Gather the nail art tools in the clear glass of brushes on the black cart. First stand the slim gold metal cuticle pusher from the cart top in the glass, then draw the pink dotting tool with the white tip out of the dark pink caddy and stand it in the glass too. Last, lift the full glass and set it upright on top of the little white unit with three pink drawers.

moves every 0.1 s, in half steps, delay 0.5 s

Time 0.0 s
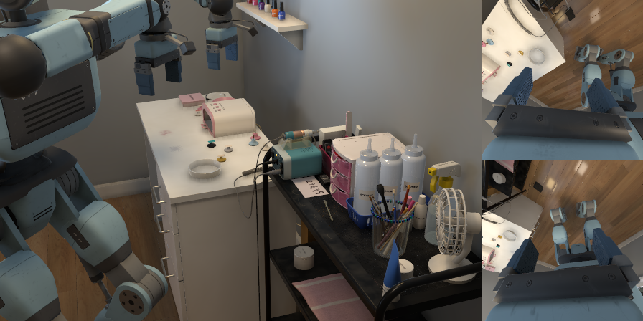C526 R450599558500600500451500413094e406559468 L483615661500600500451500413094e431552745

hold
R500504500 L500504500
R500516500e500516500 L500516500e500516500
R500530500e500532500 L500530500e500532500
R500542500e500540500 L500542500e500540500
R502550500e500544500 L500550500e502542500
R500550500e502546500 L500548500e502542500
R500542500e500542500 L500542500e500540500
R500536500e500538500 L500538500e500540500
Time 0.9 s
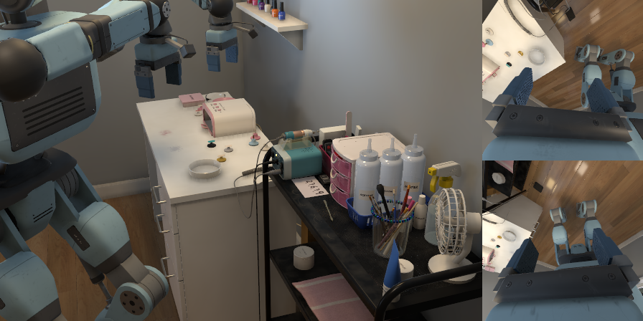C526 R450602558500600500451500413094e406563468 L483619661500600500451500413094e431555745

R500536500e500538500 L500536500e500540500
R500540500e500540500 L500538500e500538500
R500540500e500540500 L500540500e500538500
R500536500e500538500 L500538500e500538500
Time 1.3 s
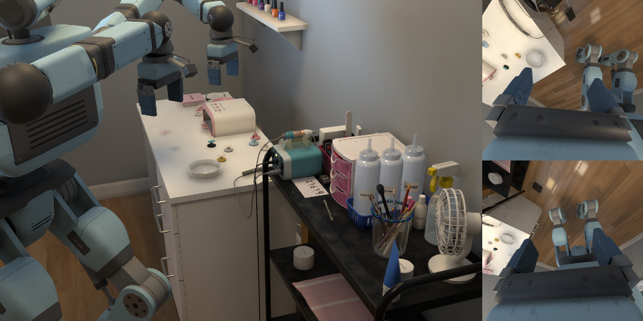C526 R450613558500600500451500413094e406572468 L483629661500600500451500413094e432564745

R500534500e500536500 L500536500e500538500
R500532500e500534500 L500532500e498536500
R500524500e498528502 L500522500e496532500
hold
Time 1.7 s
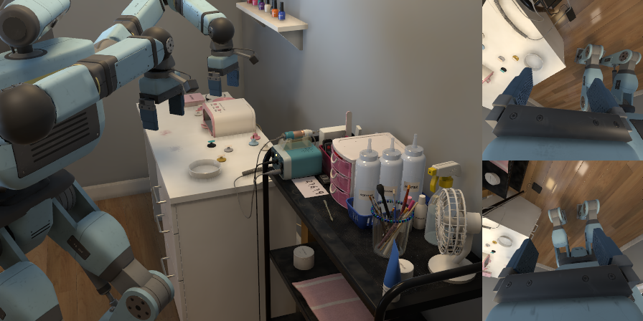C526 R450622558500600500451500413094e406581468 L483638661500600500451500413094e432573745

hold
hold
hold
hold
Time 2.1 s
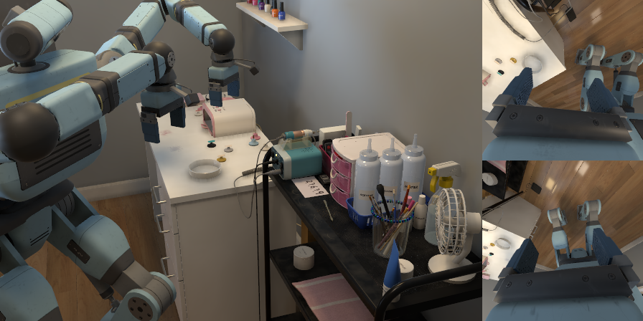C526 R450629558500600500451500413094e406589468 L483645661500600500451500413094e431581745

L516522491500508500460
L533542482500516500460
L547566480500522502460
L553580485502528504460
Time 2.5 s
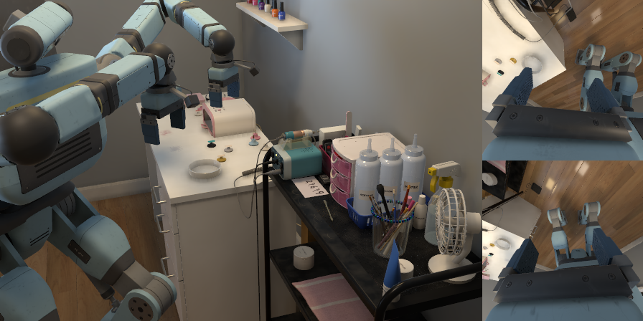C526 R450628558500600500451500413094e406589468 L483645661500600500451500413094e431581745

L545572486504526504460
L535558486504520504475
L529550487504518504500e533682484
L535556484504520506500e534656462
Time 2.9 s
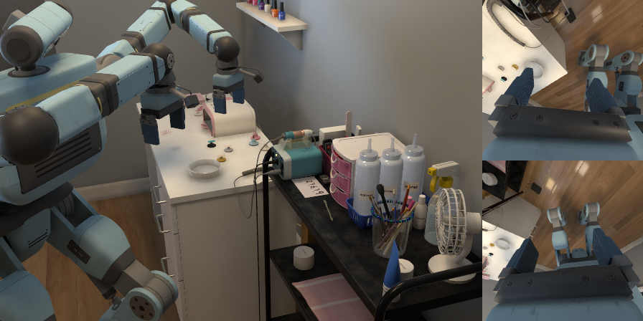C526 R450629558500600500451500413094e406589468 L489653658499600500442500419069e441592744

L544562468508522508500e547630442
L548568454511524511500e556602431
L553566447513526511500e564568421
L555562441515526511500e568544415
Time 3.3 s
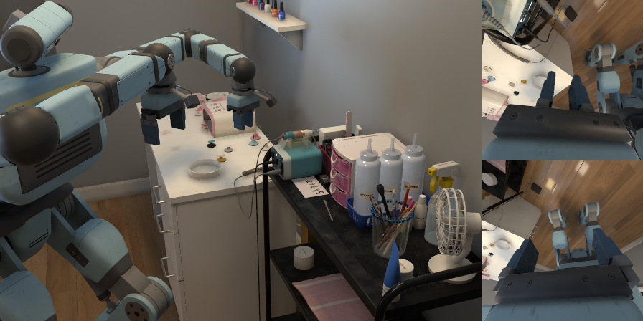C526 R450629558500600500451500413094e406589468 L498668655495600503429499430026e452627741

L555554435517524511500e573526408
L558546429519524511500e575506404
L560538427522524509500e573494398
L560532425524522509500e572482390
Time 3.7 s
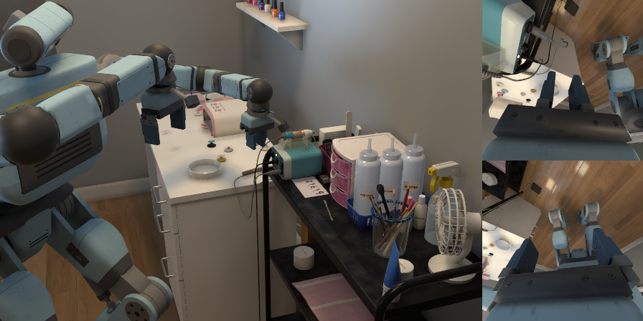C526 R450629558500600500451500413094e406589468 L508682646489599512417497444026e464650727

L560528423526522509500e570468382
L562522423528522507500e562460377
L560516427528520505500e555450373
L560510429528520505500e545444368
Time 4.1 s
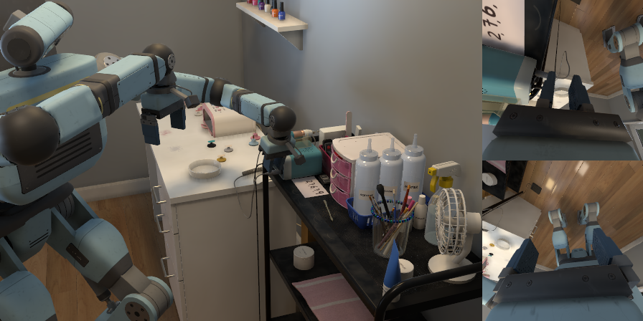C526 R450629558500600500451500413094e406589468 L521693630484594529408496460026e480653705

L560506433530520504500e533444362
L557504437530520502500e519448361
L555500443530520502500e505456360
L553498449528520499500e495476364
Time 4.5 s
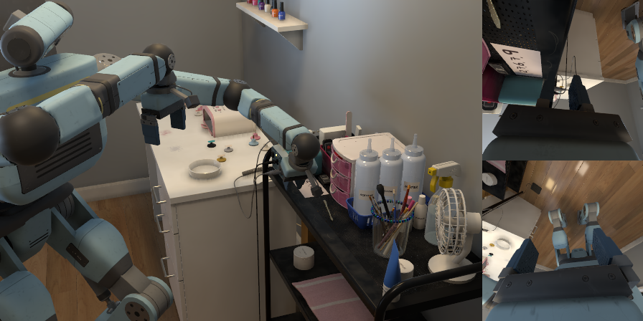C526 R450629558500600500451500413094e406589468 L534698613484585551403497475026e494645677

L546500456526518497500e484498383
L536506468520514497500
L521518483510508499500
L510526495504504498500
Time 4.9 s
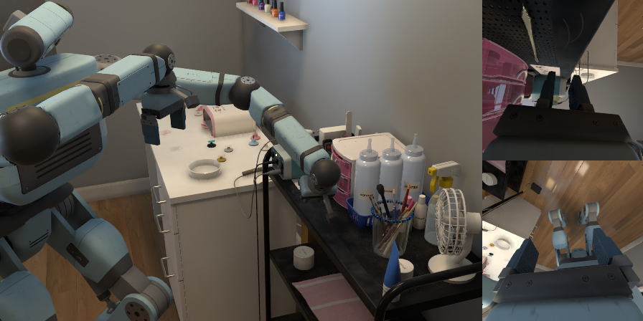C526 R450629558500600500451500413094e406589468 L546699599491569571401498489026e499634645

hold
hold
hold
hold
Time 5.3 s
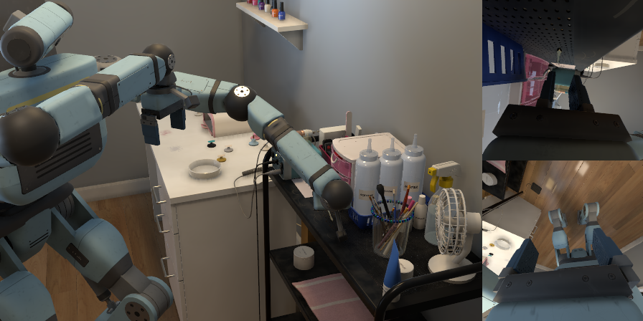C526 R450629558500600500451500413094e406589468 L554700591499558581400499499026e495636625

L500502500
hold
L502504500
L504506500
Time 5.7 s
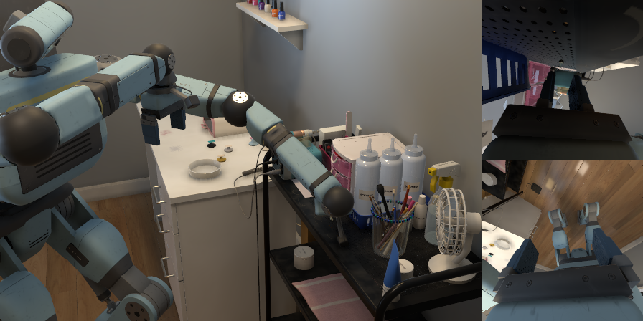C526 R450629558500600500451500413094e406589468 L554702591500557582400500500026e494638624

L506508500
L506510500
L504510500
L502510502
L502510502
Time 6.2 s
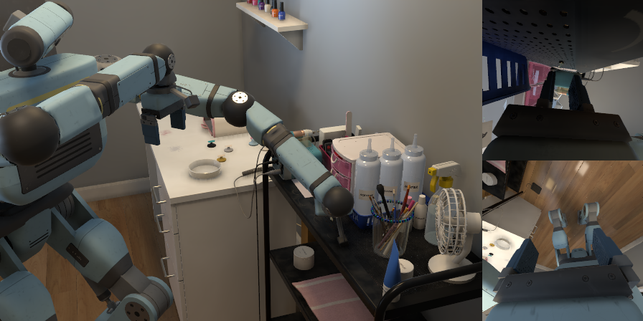C526 R450629558500600500451500413094e406589468 L555703591500557582400500500026e494638623

L502510500
L500510500
L500500500
hold
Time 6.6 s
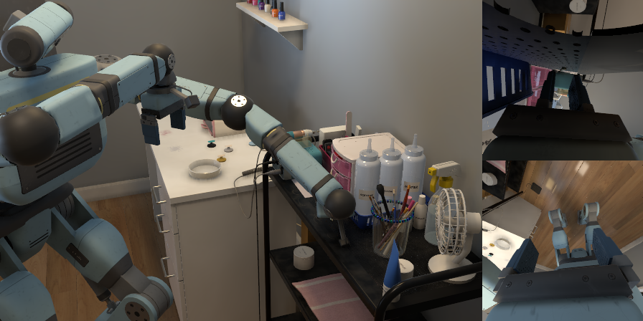C526 R450629558500600500451500413094e406589468 L556705591500558582400500500026e493640622

hold
hold
hold
hold
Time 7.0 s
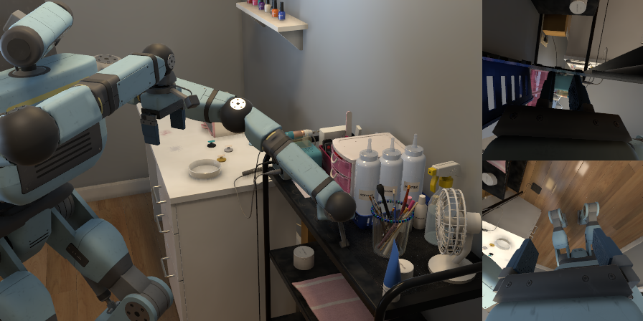C526 R450629558500600500451500413094e406589468 L556706591500557582400500500025e493641621

L500500500500500500474
hold
hold
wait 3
L500482500498500500500
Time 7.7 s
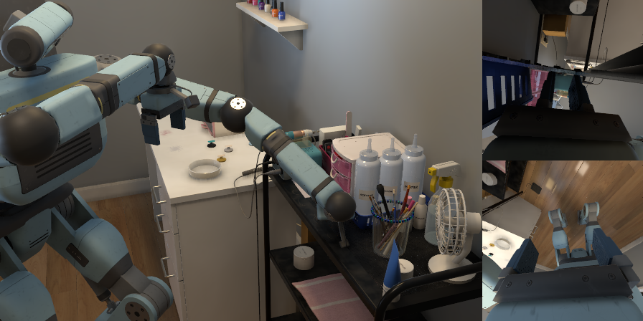C526 R450629558500600500451500413094e406589468 L556706591500557582400500500018e493641621

L500462498494500498500
L498452492486496493500
L495448482479494489500
L495440472473492485500
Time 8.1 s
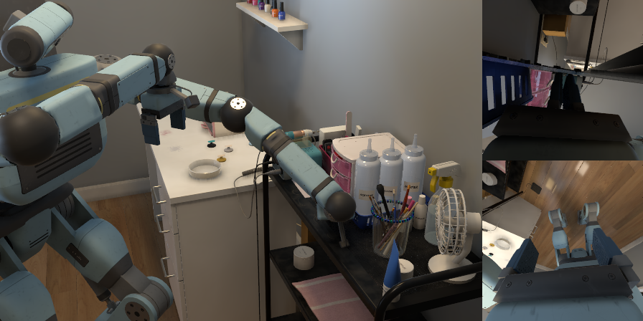C526 R450629558500600500451500413094e406589468 L556706591500557582400500500006e493641621

L496434462471490484500
L500430456471490484500e507454522
L504430452471490484500e505458510
L511428450469488484500e501462510
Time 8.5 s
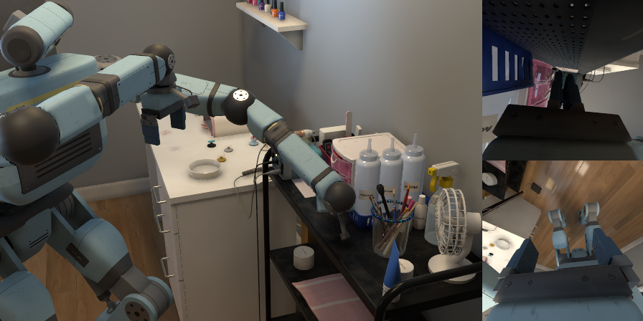C526 R450629558500600500451500413094e406589468 L556698590501564577400504499006e496633629

L515426451469488484500e502464502
L520428455471488484500e500470498
L528430457471488484500e498470494
L534434460471486486500
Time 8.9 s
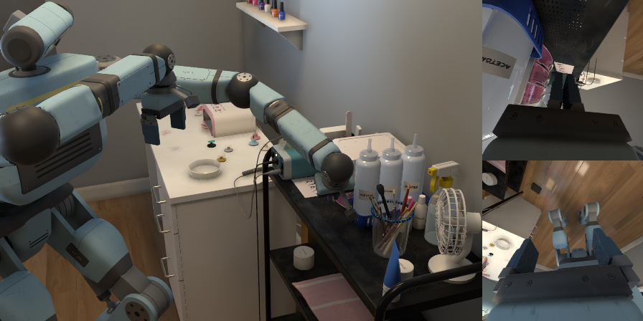C526 R450629558500600500451500413094e406589468 L555683581506579561402515490006e498624634

L536436462469486488500
L538440464469486486500
L542442468471486486500
L542446468471486488500
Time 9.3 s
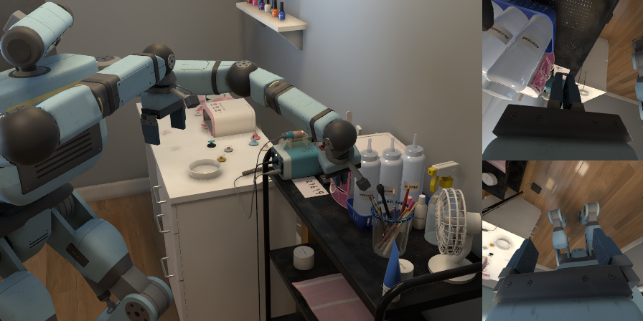C526 R450629558500600500451500413094e406589468 L560665570512591540406523474006e498616634

L542452468469486488500
L542458470469486488500
L542462472468488490500
L538468472468488490500
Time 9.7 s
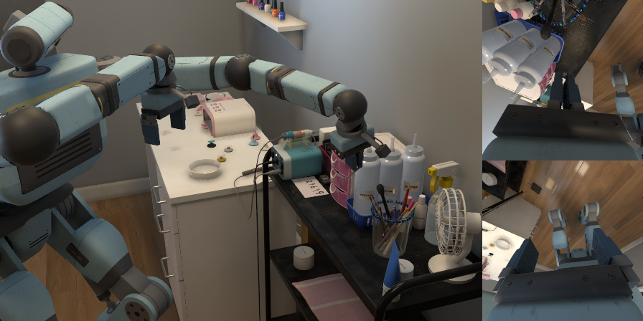C526 R450629558500600500451500413094e406589468 L567652562517596522412524460006e497612630

L534474472466486490500
L531484474466486492500e500496500
L529492477468488492500e502504508
L521504481470490492500e507520524
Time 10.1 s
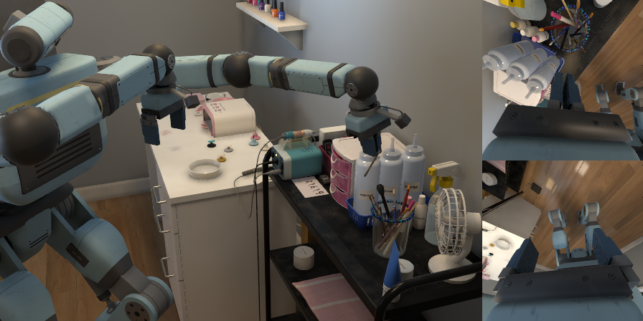C526 R450629558500600500451500413094e406589468 L577642555523597500418519446006e496609625

L513516487472492495500e512524535
L507526490482494495500
L502530496492498498500
L500520498496500500500
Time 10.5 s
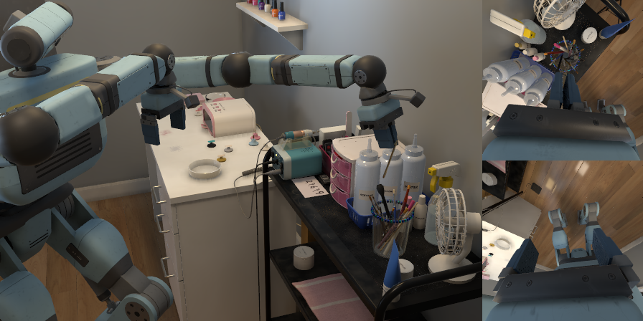C526 R450629558500600500451500413094e406589468 L584637549530593479426509434006e496609625

hold
hold
hold
L500520500
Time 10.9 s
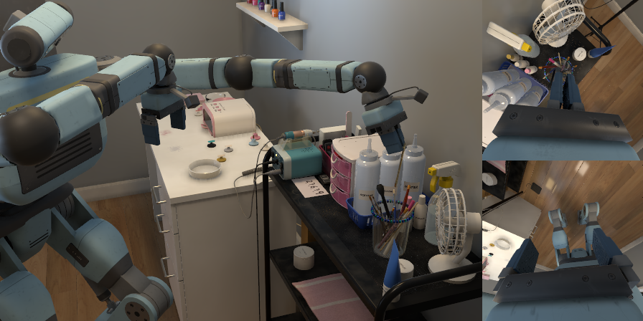C526 R450629558500600500451500413094e406589468 L587641546535587466430501429006e498614630

L500544500
L500556500
L500560500
L500560500
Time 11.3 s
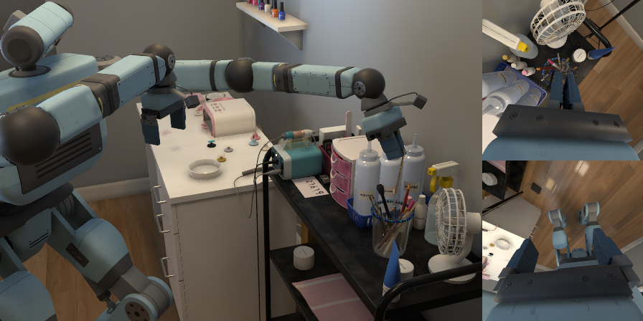C526 R450629558500600500451500413094e406589468 L587643547535587465430500429006e498615631

L500558500
L500556500
L500554500
L500546500e498514500
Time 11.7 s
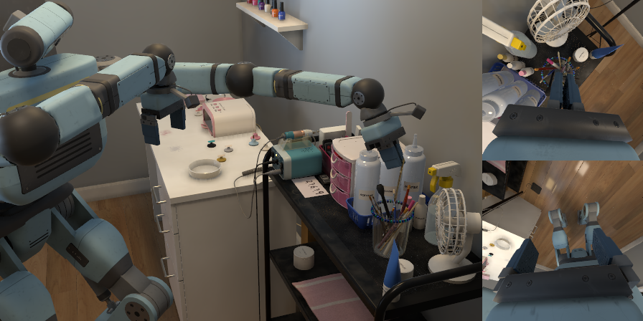C526 R450629558500600500451500413094e406589468 L587652547535587465430500429006e498621632

L498542500
L500536500
L500532500
L500520500
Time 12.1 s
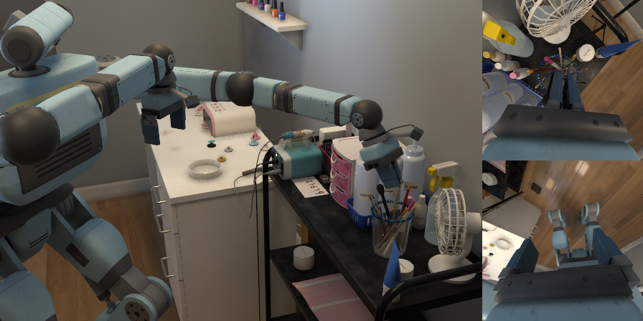C526 R450629558500600500451500413094e406589468 L587665547535587465430500429006e498628632

hold
hold
hold
L500498500500500500510
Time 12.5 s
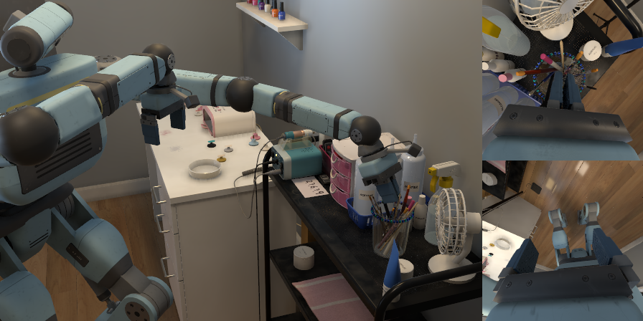C526 R450629558500600500451500413094e406589468 L587674547535587465430500429006e497631631

L500500500500500500509
hold
hold
hold
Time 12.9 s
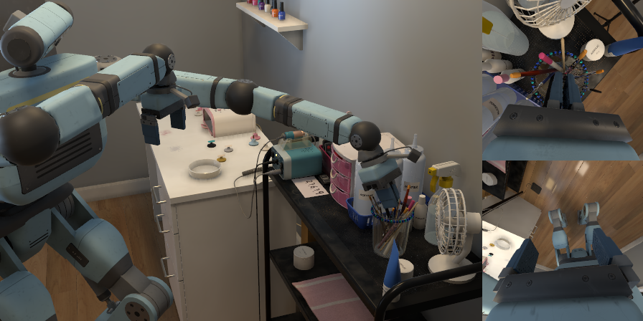C526 R450629558500600500451500413094e406589468 L587676547535587465430500429006e497631631

hold
hold
hold
L500472500
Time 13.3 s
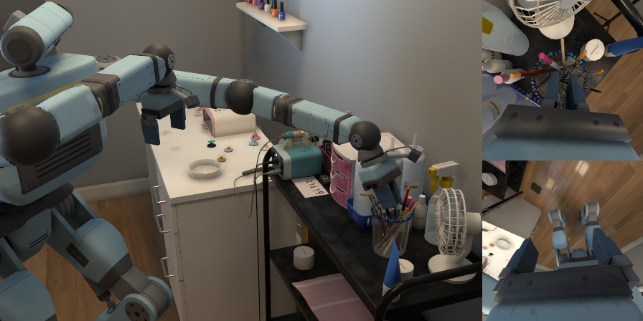C526 R450629558500600500451500413094e406589468 L587676547535587465430500429015e497631631

L500444500
L500428500
L498426500
L491436510502504500500
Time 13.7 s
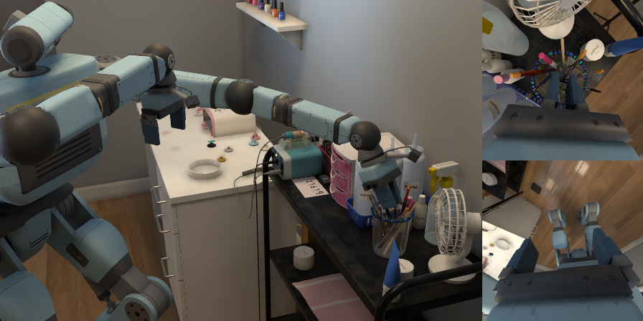C526 R450629558500600500451500413094e406589468 L587676547535587465430500429015e497631631

L481452521506510502500
L464466546508514504500e510478575
L448472567508518504500
L445480585508518504500
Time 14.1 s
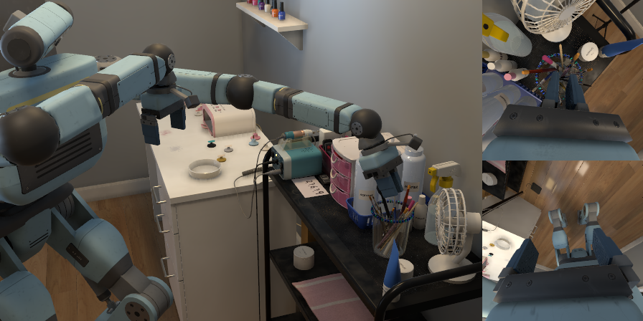C526 R450629558500600500451500413094e406589468 L587664547535587465430500429015e498625632

L447488589508518504500
L451496594510516505500
L457498598510516505500e487494603
L465500602510516505500
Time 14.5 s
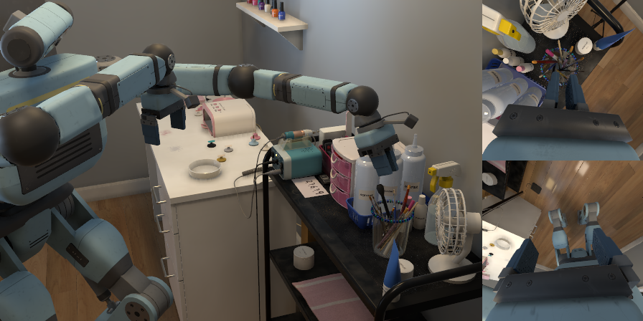C526 R450629557500600500451500413094e406589468 L581654554531589466424502435015e500621648

L471502605508516504500
L478504605508514502500
L484506605510514503500
L490508606510514503500
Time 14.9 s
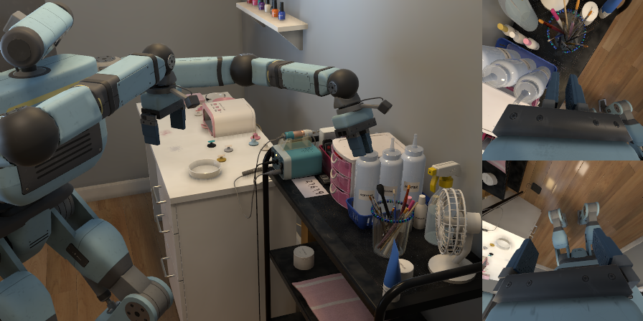C526 R450629558500600500451500413094e406589468 L568651577524592469415504447015e499620672

L498510606508514502500e470496569
L504514606508514502500
L509518605510514503500
L513526601510514503500
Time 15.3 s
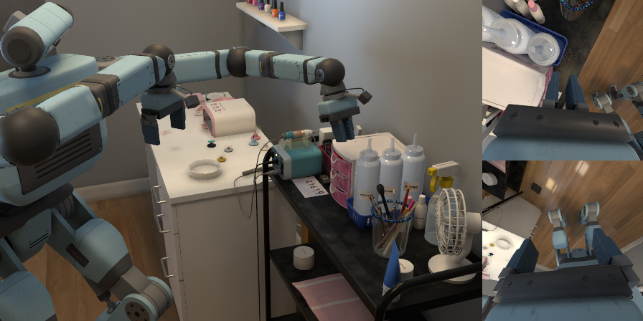C526 R450629558500600500451500413094e406589468 L564651597520594472411506455015e493621691

L515534597510514503500
L517550587510514501500
L516564573510514501500e487506521
L512572547508510500500
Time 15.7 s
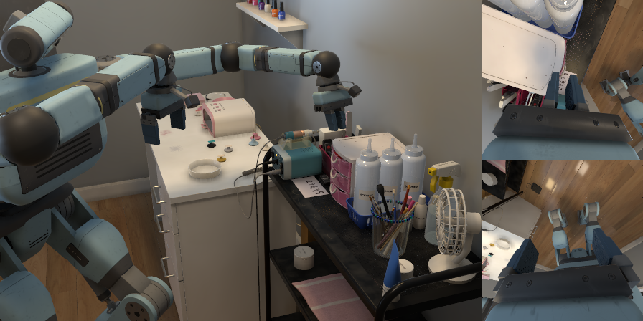C526 R450629558500600500451500413094e406589468 L563653620516596476406507466015e487621705

L507570522506506500500
L502560508
L500544502500502498500
L500524500
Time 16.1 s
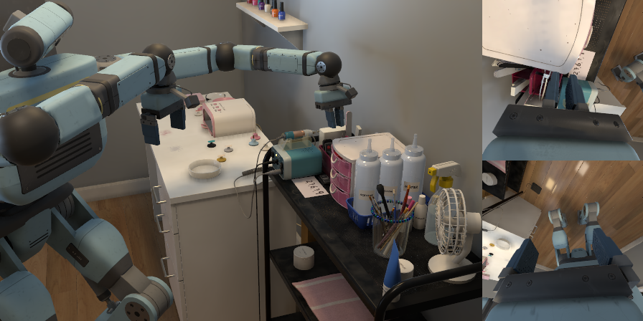C526 R450629558500600500451500413094e406589468 L567663641512598482403508477015e482623712

L500506500500500500500
hold
hold
L500512498
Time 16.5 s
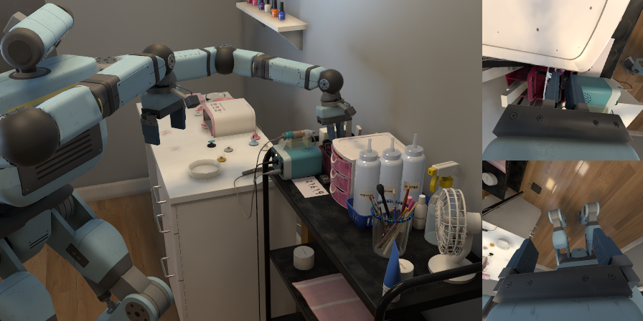C526 R450629558500600500451500413094e406589468 L568677646511598484402508482015e482626712

L500524496
L500526496
L502522498
L500520498
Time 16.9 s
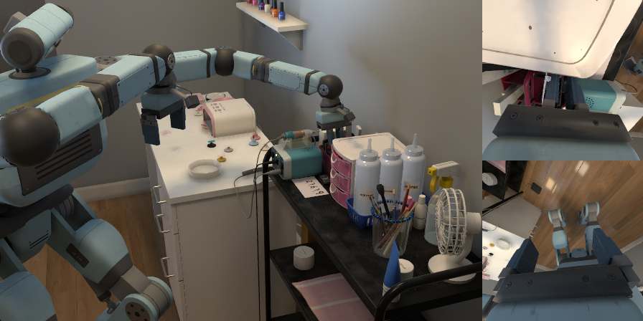C526 R450629558500600500451500413094e406590468 L568679646511598484402509482015e482627712

L500518500
L500510500
hold
hold
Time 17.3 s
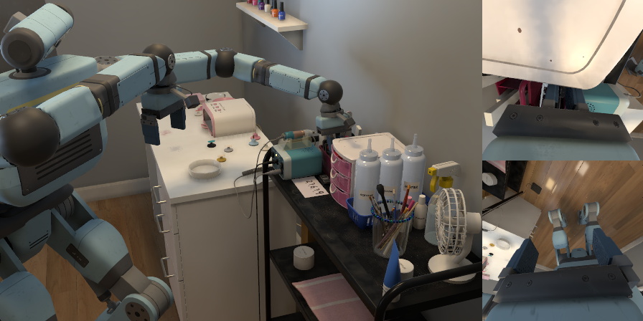C526 R450629558500600500451500413094e406590468 L568684645511598484402509482015e483628711

hold
hold
L500500500500500500485
hold
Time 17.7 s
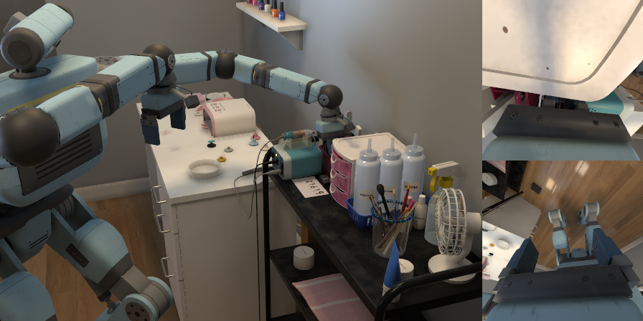C526 R450629558500600500451500413094e406590468 L568687645511598484402509482015e483629711

hold
hold
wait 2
L502484500
L506466502
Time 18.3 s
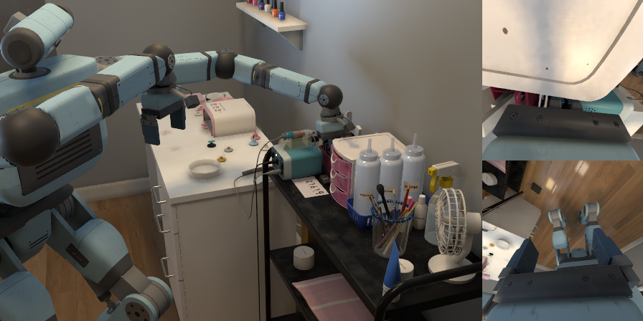C526 R450629558500600500451500413094e406590468 L568687645511598484402509482002e483629711

L504450502
L500442500
L500436500
L500436500e502476500
L500434500502498502500
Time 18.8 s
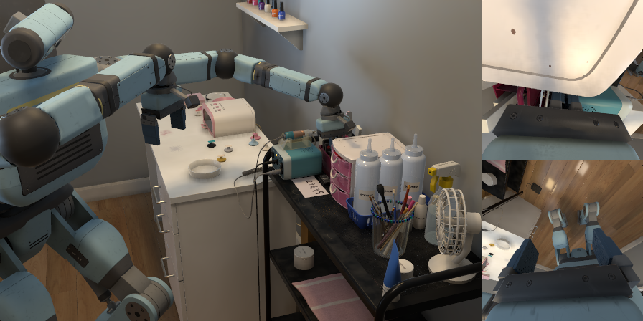C526 R450629558500600500451500413094e406590468 L569683645511598484402509482002e483628711

L500432500504496502500
L498420498508490506500
L494408492509484511500
L489402477509482511500
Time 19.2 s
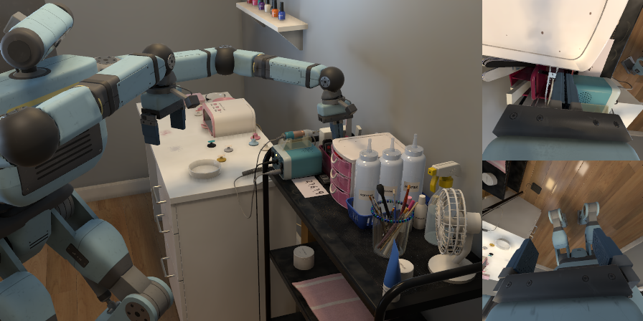C526 R450629558500600500451500413094e406589468 L569667645511598484402508482002e483624712

L484406463507482510500e520462463
L483418445504482508500e520462459
L482432427500482506500
L487448411496484504500
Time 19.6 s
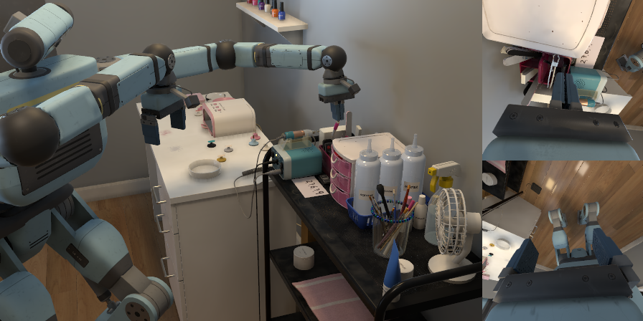C526 R450629558500600500451500413094e406589468 L568651645508599490403505475002e485619708

L493460402494486502500
L497474398492486500500
L502482394492486498500e519486435
L510490394490488495500e522486427
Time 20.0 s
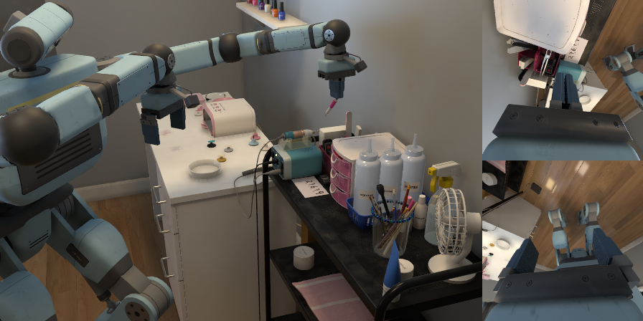C526 R450629558500600500451500413094e406589468 L564633633503600494408500462002e490611699

L514492393488488495500e518492427
L520498393488488493500
L525502395488488491500
L529506395487488489500
